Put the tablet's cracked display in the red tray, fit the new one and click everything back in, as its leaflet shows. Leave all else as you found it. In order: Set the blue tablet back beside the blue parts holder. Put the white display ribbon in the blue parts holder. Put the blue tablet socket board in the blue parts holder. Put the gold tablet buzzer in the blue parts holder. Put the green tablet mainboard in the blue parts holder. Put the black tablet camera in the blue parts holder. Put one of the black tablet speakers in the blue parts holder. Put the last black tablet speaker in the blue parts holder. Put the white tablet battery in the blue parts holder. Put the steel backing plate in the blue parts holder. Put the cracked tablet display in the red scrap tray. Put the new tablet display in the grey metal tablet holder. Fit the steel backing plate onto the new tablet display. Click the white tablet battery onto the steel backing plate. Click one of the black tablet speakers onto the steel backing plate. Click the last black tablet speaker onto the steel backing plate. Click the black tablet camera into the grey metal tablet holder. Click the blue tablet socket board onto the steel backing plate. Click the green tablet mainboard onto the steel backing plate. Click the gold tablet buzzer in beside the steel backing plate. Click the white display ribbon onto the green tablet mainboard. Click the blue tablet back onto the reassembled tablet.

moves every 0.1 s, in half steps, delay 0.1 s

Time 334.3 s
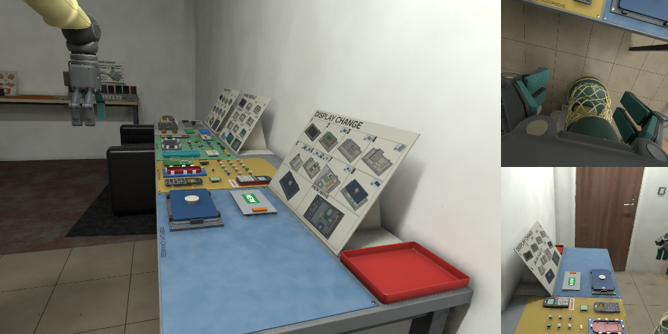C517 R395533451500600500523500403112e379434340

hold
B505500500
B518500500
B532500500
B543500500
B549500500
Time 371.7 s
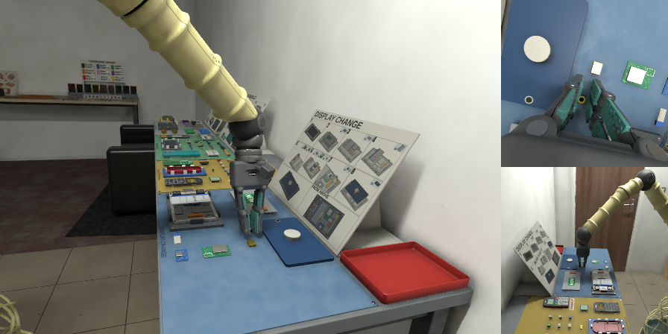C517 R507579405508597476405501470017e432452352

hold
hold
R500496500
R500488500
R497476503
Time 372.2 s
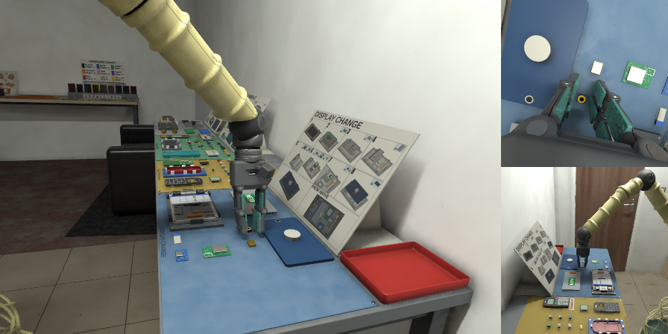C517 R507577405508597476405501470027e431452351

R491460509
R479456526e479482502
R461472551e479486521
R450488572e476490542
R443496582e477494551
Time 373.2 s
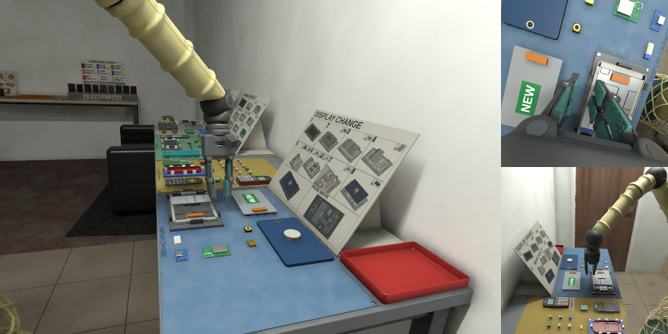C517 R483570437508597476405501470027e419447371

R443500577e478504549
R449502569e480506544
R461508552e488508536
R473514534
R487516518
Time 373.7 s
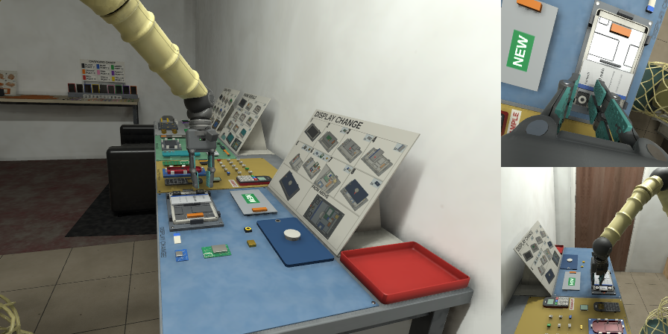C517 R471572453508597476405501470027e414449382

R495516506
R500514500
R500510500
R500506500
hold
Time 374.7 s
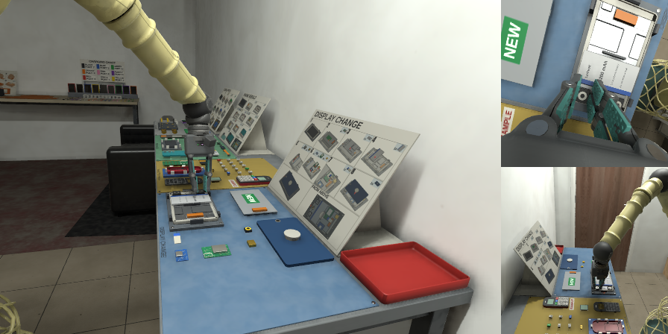C517 R470575454508597476405501470021e414450384

hold
R500494500500500500492
R500486500
R505478489
R512476475
R525482450e511486457
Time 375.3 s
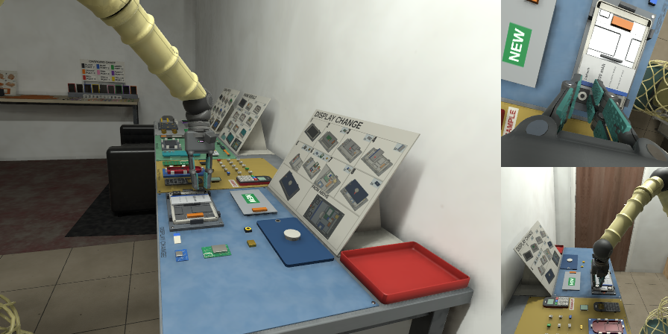C517 R471571452508597476404501470021e413448381

R536492426e519488445
R543498412e519488438
R546500409e517488439
R545500406e517490439
R546500404e516492437
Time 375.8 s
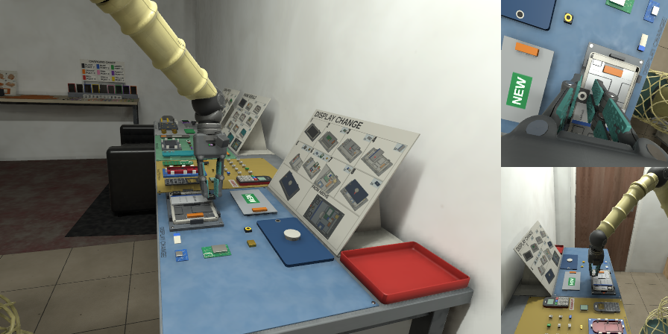C517 R483570429508597477405501470021e419445364

R546498404e515494439
R544498408e514494440
R541508415e515500448
R538522427e518506460
R523532454
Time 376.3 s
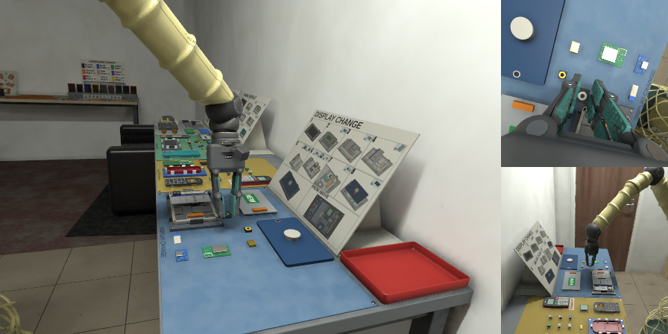C517 R495572405508597477404501470021e424445349

R507536484
R500530500
R499520502
hold
hold
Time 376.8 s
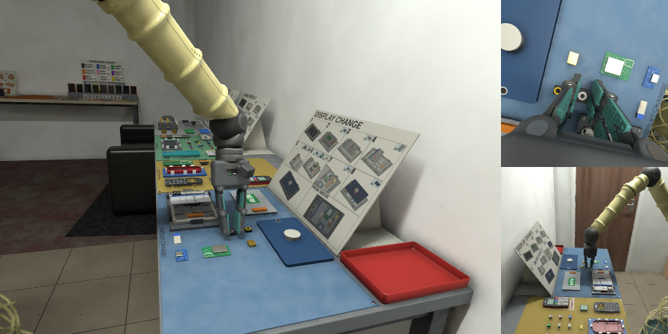C517 R496579402508597477404501470021e426447350

R500500500
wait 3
R499500502500500500510
R499500502500500500506
hold
hold
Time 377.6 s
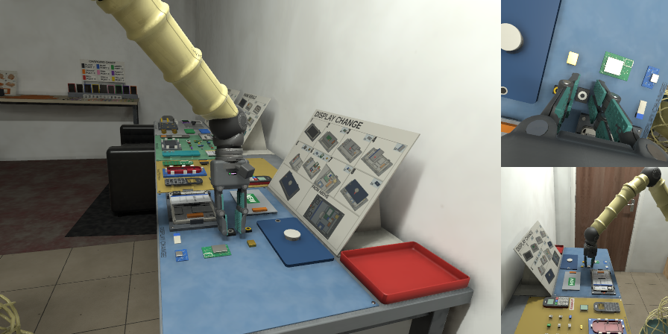C517 R496579403508597476404501470027e426447350

R500496500
R500490500
R499480502
R491464509
R479456521
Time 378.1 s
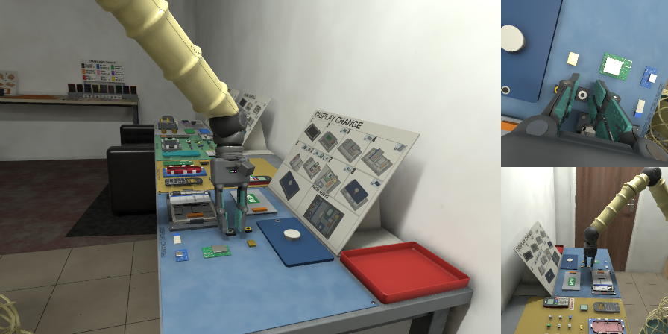C517 R496576403508597476404501470027e424445350

R460470545e475484515
R441488566e476488533
R435498574e472490547
R433498575e470492550
R431500574e471494548
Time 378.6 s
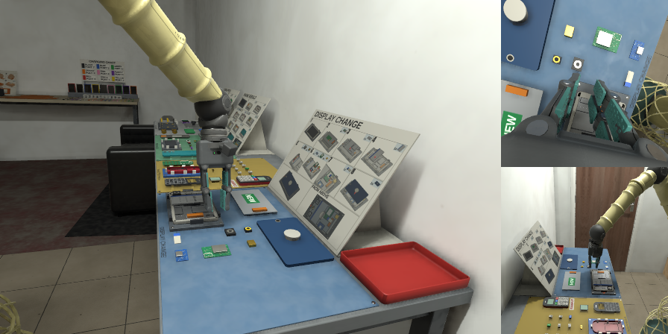C517 R480570420509597476405501470027e416441359

R433500575e474496547
R433500575e474498547
R433500575e473500549
R436500572e474500547
R441502567e475502546
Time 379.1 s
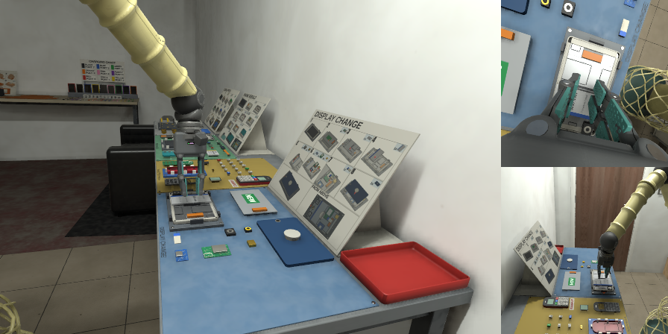C517 R464570438509597476405501470027e408441373

R451508555e483506538
R467514538
R483516519
R494516508
R499514502
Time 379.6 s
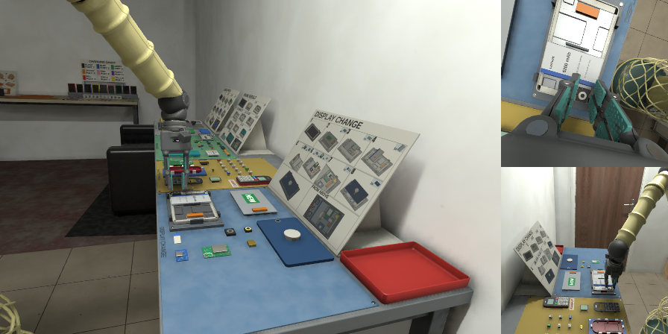C517 R454573449508597476405501470027e405442381

R500512500
hold
hold
R500500500500500500488
hold
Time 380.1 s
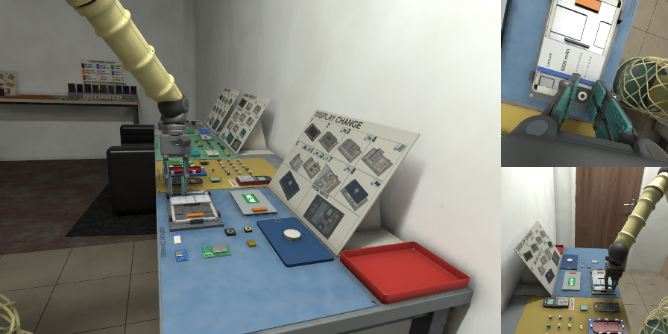C517 R454575449508597476405501470027e405443381

hold
hold
hold
R500496500500500500492
R500488500
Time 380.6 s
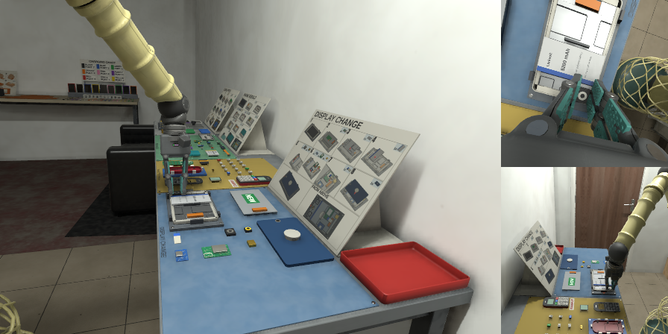C517 R454575449508597476405501470021e405443381

R504480491
R510476478e502488472
R523480455e508486458
R535490433e513486449
R543498416e515488443
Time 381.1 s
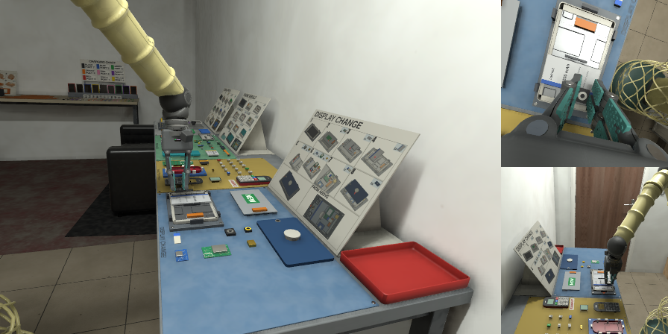C517 R459570440508597477405501470021e406440372

R546498409e517488439
R547498407e517490438
R548500405e518492438
R547500407e515494439
R548498405e513496438
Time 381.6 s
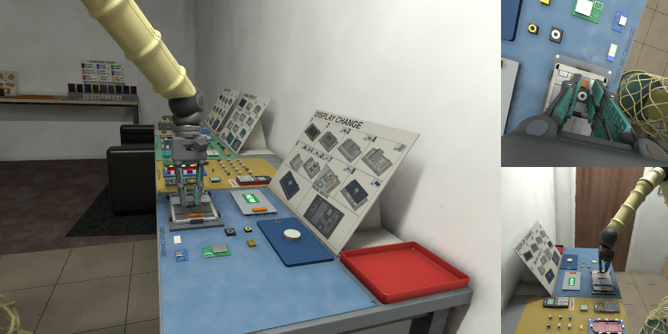C517 R472570415508597477405501470021e411437355

R544506413e515500448
R539518423e519504458
R528528449
R512534479
R501532498
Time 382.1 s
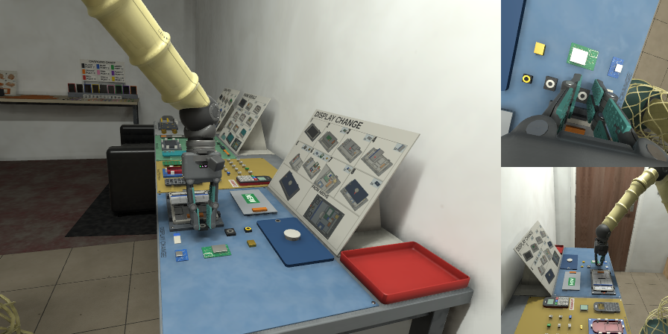C517 R481576398508597477405500470021e416439346

R499522502
R500512500
hold
hold
R500504500500500500540
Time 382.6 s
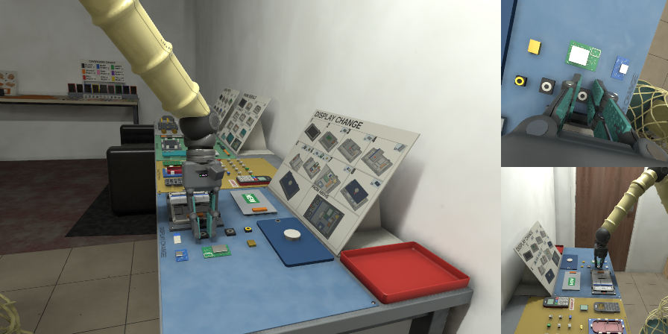C517 R481579398508597476405501470021e417440348

R500504500500500500540
R500502500500500500540
R499500502500500500540
R497498501500500500540
R499500502500500500537
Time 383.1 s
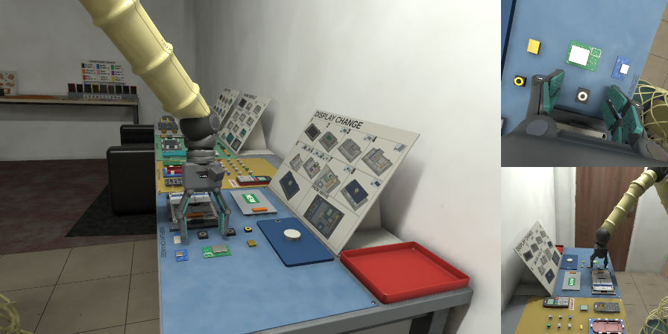C517 R481579398508597477405501470098e417440348

hold
hold
R500496500
R500488500e497498492
R498480505e494496489
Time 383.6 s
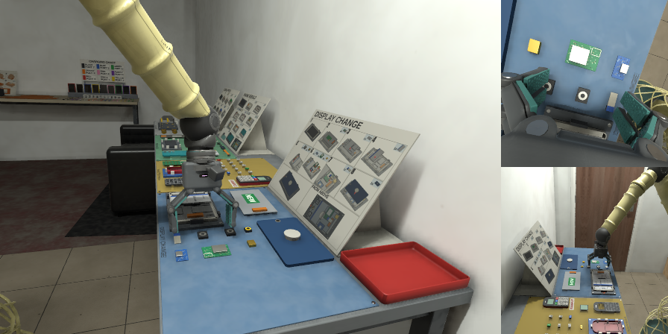C517 R481578398508597477405501470112e417439347

R490478526504500502500e494496495
R482482549508500502500e497498503
R476492572510500502500e504504511
R470498585514500504500
R468502593515500505500
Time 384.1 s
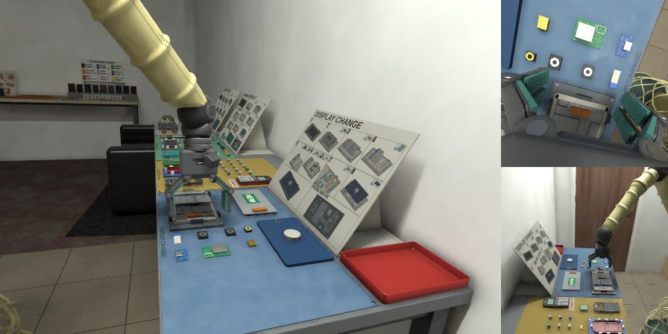C517 R476575412506599484405501470112e417440349

R466500594515500505500e513512519
R467502592515500505500
R471502588515500505500
R474504576515500505500e514514517
R480508559512500503500e517514510
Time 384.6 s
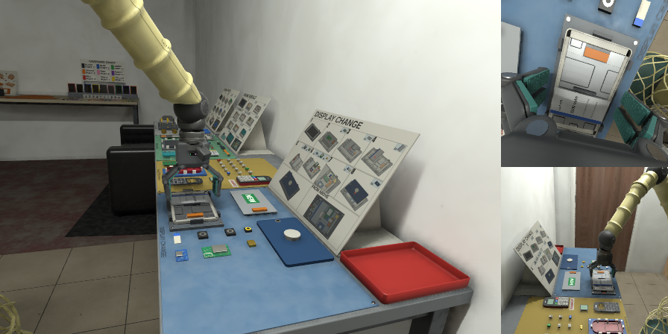C517 R467575436502600497405501470112e419443356

R489514534508500502500
R494516517
R498512505
R500504500
hold
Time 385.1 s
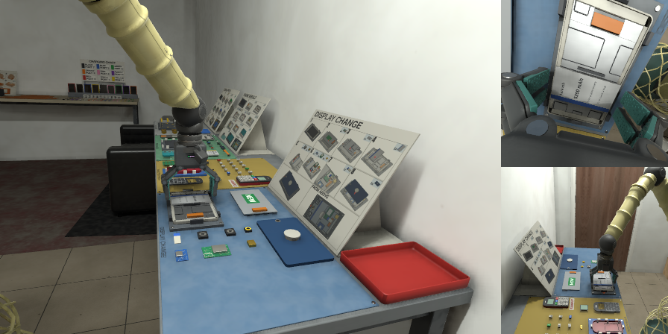C517 R465578441501600500405501470112e421445358

hold
hold
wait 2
R500506500502500501500
R500514500
R500516500
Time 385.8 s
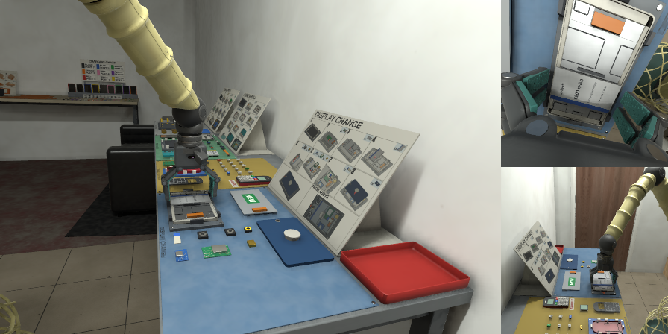C517 R465580441501600501405501470112e422445358

R499512502
R497506501
hold
hold
hold
R500500500500500500487
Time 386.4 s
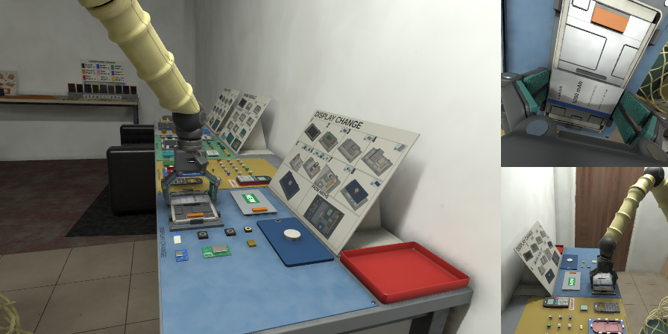C517 R465581441501600501405501470112e422446359

hold
hold
R502504501500500500500
R500498500
R500492500
R502480495500500500490
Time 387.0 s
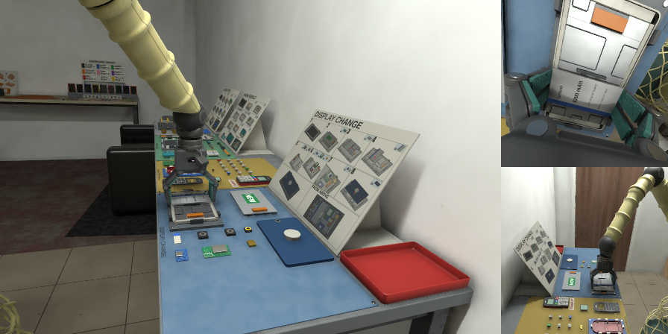C517 R465581441500600501405501470106e422446359

R504472482
R510474458e497488454
R516484432e501488435
R518494412e502488428
R521498402e499488425
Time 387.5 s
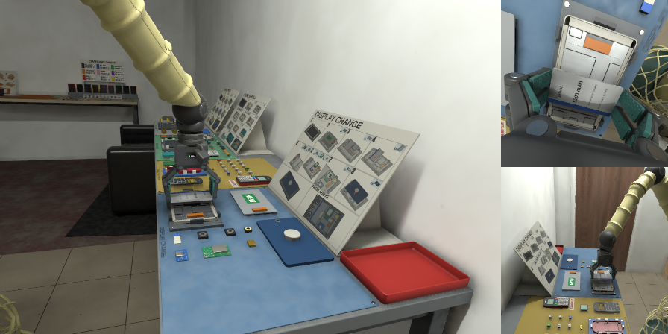C517 R469575427500600501405501470106e422442345

R522498398e498492422
R523500396e496494421
R524498399e493496424
R523498401e493496424
R522498398e491498423
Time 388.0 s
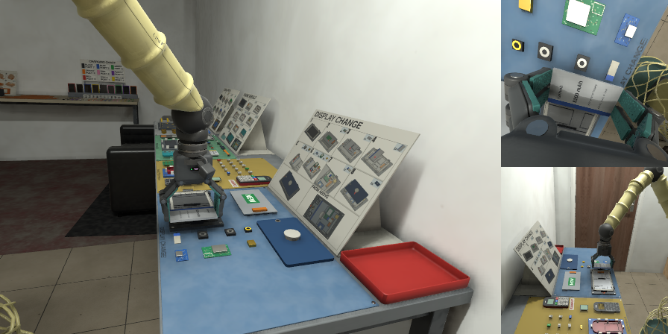C517 R475575402500600501405501470106e421441323

R522500398e488500424
R522500398e487504424
R522498398e487504424
R521506406e489508433
R520520419e497512448
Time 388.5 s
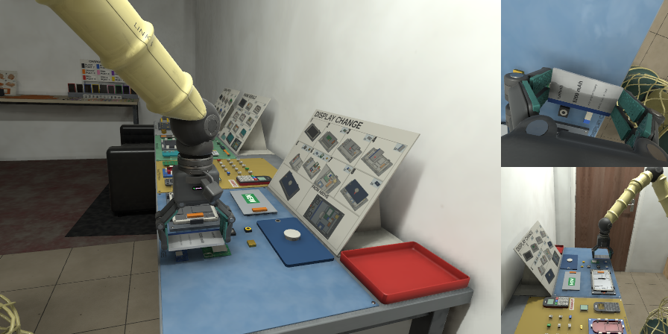C517 R481575374500600502404501470106e418443302

R514530445498500499500
R506534477
R500532496
R499522502
R500512500
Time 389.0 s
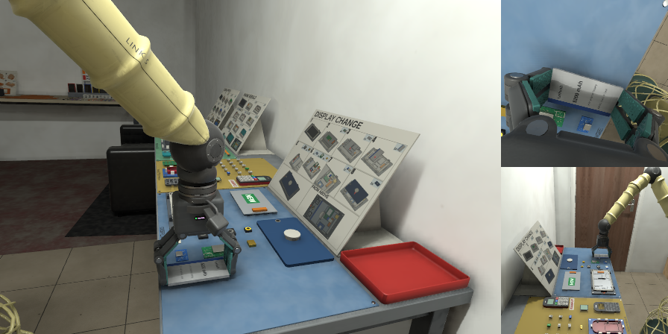C517 R483584364501600501405501470106e421445300

R500504500
hold
hold
R500500500
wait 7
R500500500500500500510
hold
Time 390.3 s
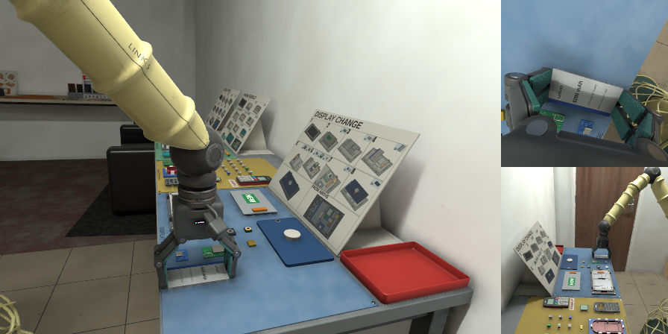C517 R483584364501600501405501470107e421446300

hold
hold
R499496502
R499488502
R499478506
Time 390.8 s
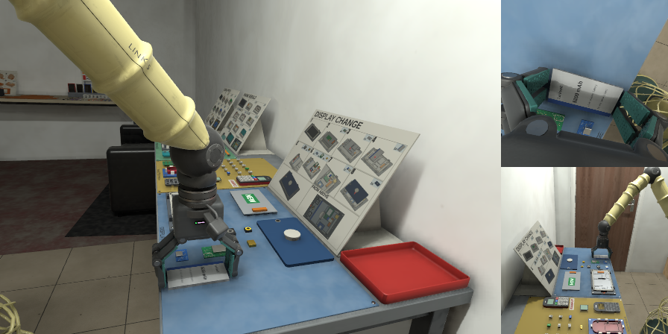C517 R483584364500600501405501470112e421445300

R497464516
R493458534e483486508
R486470564e496488533
R480488588e507490561
R478496600e512492574
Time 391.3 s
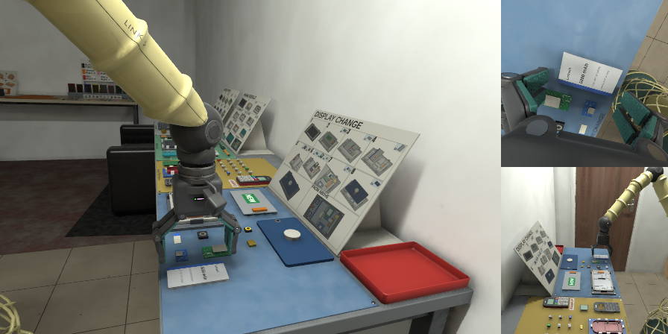C517 R481576374501600501404501470112e419442307

R478496602e512494576
R478496600e510496575
R479498603e509498572
R479498603e509502572
R479496598e505502571
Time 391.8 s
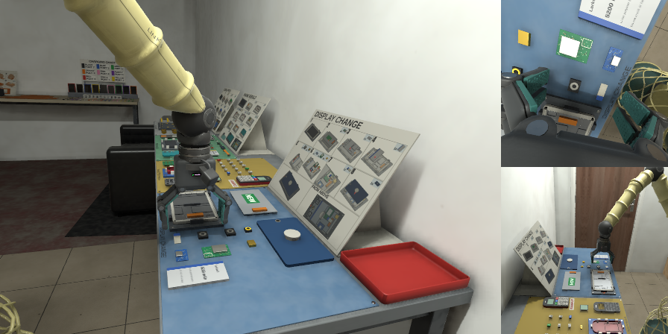C517 R475575402501600500404501470112e421441329

R478496596e503504570
R481496590e503506565
R484500574
R488502556
R493506534
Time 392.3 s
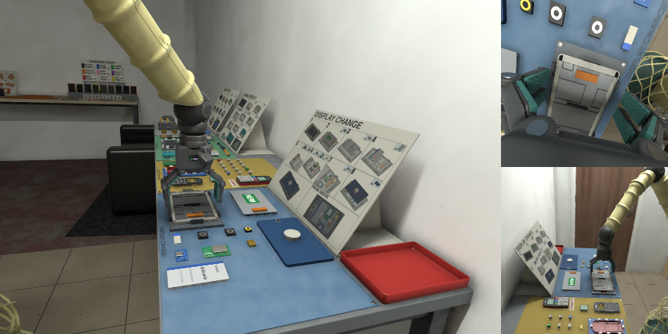C517 R470574426500600500405500470112e421442346

R496506518
R498510508
R498512504
hold
hold
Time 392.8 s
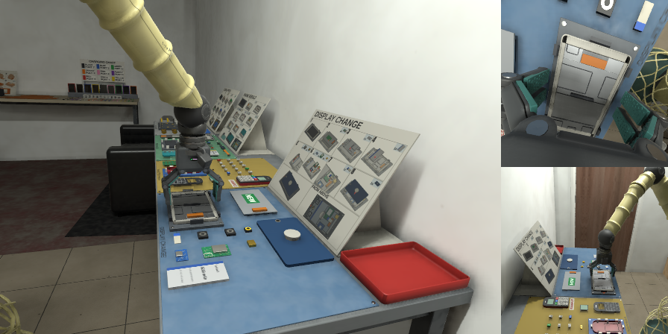C517 R469577429500600501405501470112e422443349

hold
hold
R500500500500500500460
R500500500500500500460
R500500500500500500460
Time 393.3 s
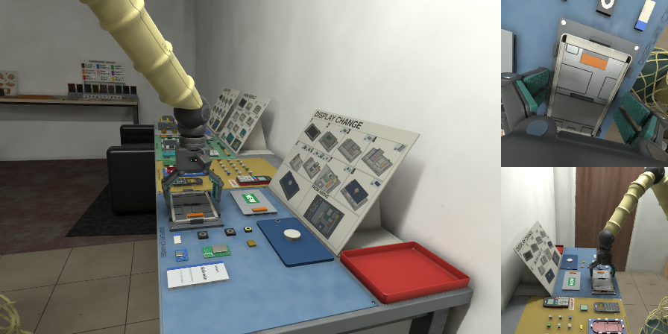C517 R469577429500600501405501470097e422443349

R500500500500500500460
R500500500500500500465
hold
hold
hold
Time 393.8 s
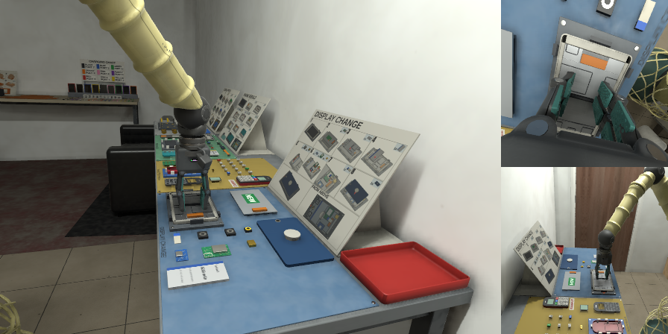C517 R469577429500600501405501470044e422443349

R500498500
R500492500500500500490
R501484498e500498485
R508476488
R516476474
R528482453
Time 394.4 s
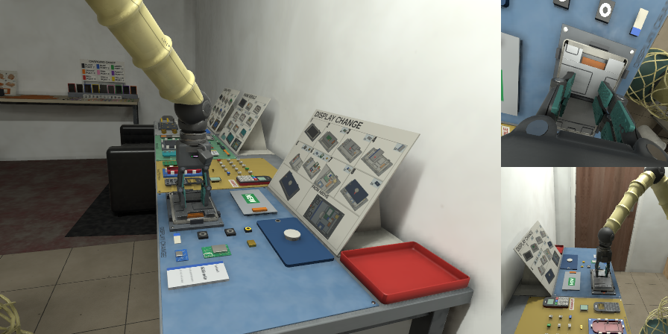C517 R472572425500600501405501470043e421442344

R541492435e512504446
R550498419e516508435
R554500415e514510436
R552500416e513510438
R552498416e510512439
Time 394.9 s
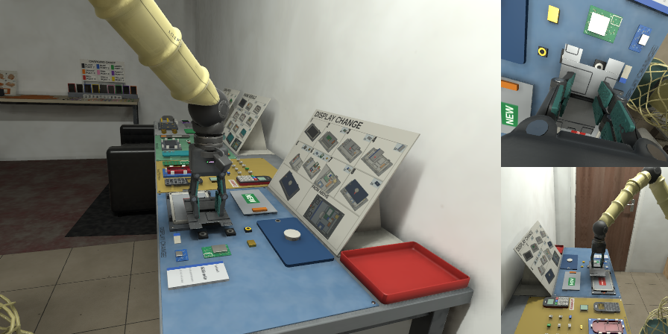C517 R485572403500600501405501470043e425444327

R554500415e510512441
R554500415e510514441
R554498415e509514442
R552498414e508516444
R552498416e507518446
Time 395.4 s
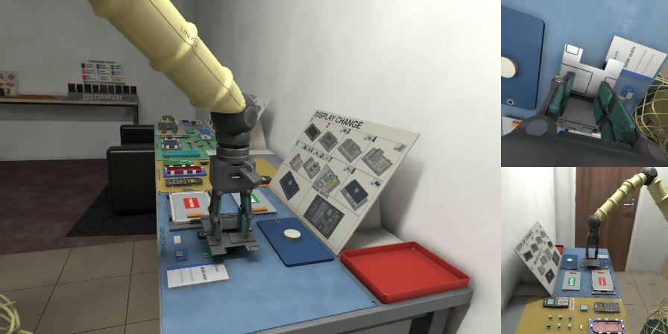C517 R499572382500600501405500470043e428448310

R554498415e507520446
R553500417e508522449
R553502419e508522453
R543514430e510524463
R535524443
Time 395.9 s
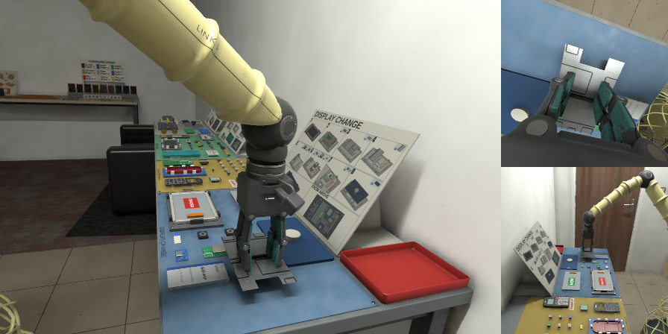C517 R513573360500600501405500470043e430455296

R518532471
R506530492
R499524502
R499514502
R499508502
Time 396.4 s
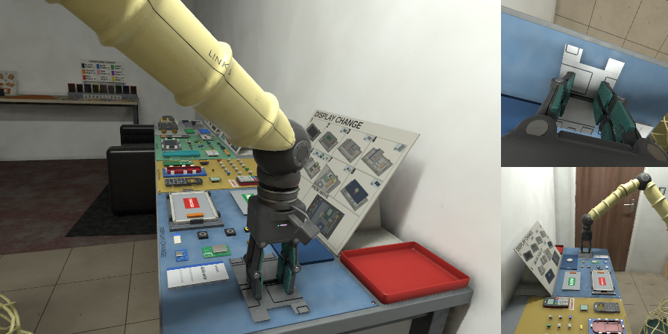C517 R516580356500600501405501470043e433458296

hold
hold
R499502502500500500510
hold
hold
hold
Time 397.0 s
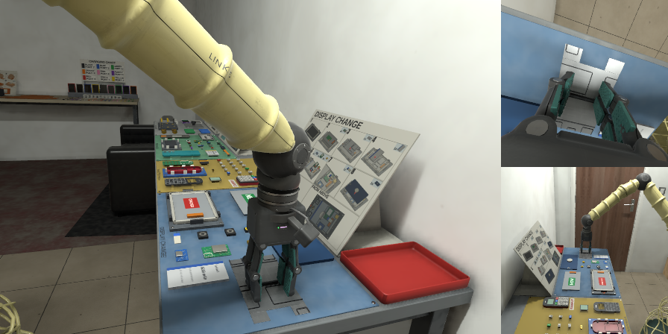C517 R516581356500600501405501470054e433458296

R498496499
R498486499
R498474504e491494491
R491462516
R479458532
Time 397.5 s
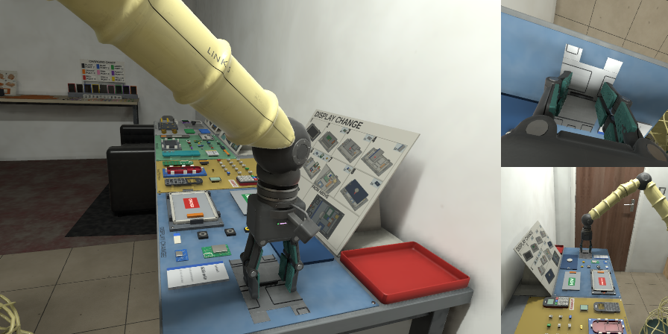C517 R515577357500600501405501470054e431456296

R461470557
R448488580e489476543
R443500586e494480548
R443500586e492478551
R440498587e490478555
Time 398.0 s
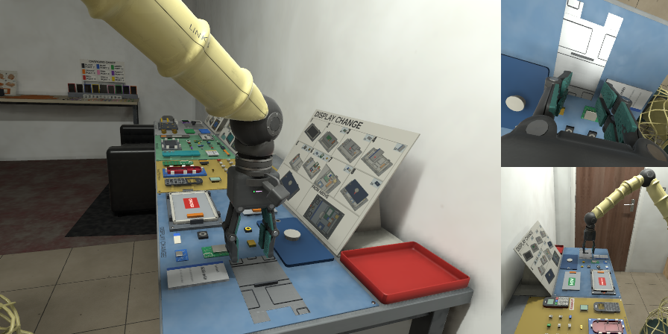C517 R503572374501600500405501470054e428449308

R440498587e491480558
R443500586e491482558
R443502586e490484559
R442500588e490486559
R440500587e488488560
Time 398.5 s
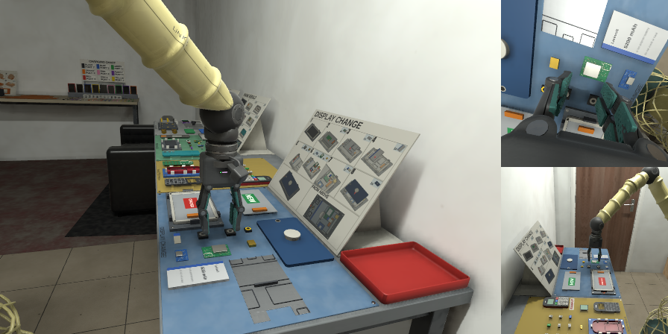C517 R485572401501600500405501470054e424444324

R442500583e488488560
R446500579e489492557
R457506566
R470516546
R485518524
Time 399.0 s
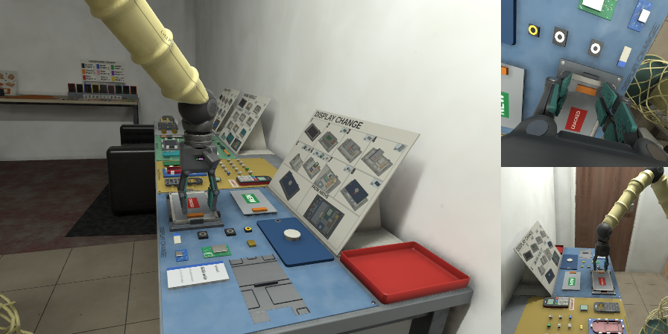C517 R473573419501600500405501470054e421442340

R494516508
R497516501
R500514500
R500508500
hold
